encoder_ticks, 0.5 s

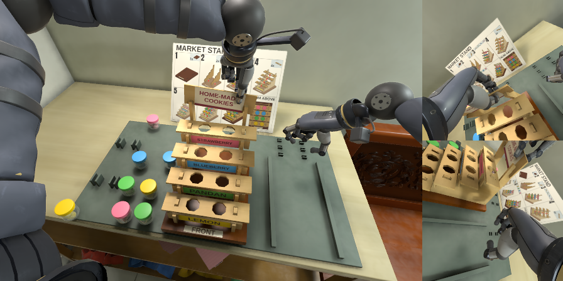R joints 86 34 -89 84 104 -56 -30, 581 -59 940, 0 0 -100, 26 97 0, 26, tips 16 19 107, 16 75 108, 6 43 74, -10 40 66, -21 39 60. L joints 124 31 -116 101 -97 73 -97, 576 132 1068, -6 0 -100, -97 -24 5, 7, tips 14 -34 125, 23 -56 126, 7 -56 125, -10 -43 56, -22 -42 51. Torso joints 661. Base. Head 22 46. Camera 125 30 1373, 64 26 -72, 38 -93 0
3029,2430,1037,3006,3235,1416,1706,26,16,19,107,16,75,108,6,43,74,-10,40,66,-21,39,60,3462,2403,729,3199,946,2875,942,7,14,-34,125,23,-56,126,7,-56,125,-10,-43,56,-22,-42,51,661,0,0,2048,2299,2571

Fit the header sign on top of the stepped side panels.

3029,2430,1037,3006,3234,1417,1706,26,16,19,107,16,75,108,6,43,74,-10,40,66,-21,39,60,3469,2409,723,3205,943,2886,932,14,15,-32,125,24,-61,126,7,-61,125,-10,-42,64,-21,-39,59,661,0,0,2048,2298,2571
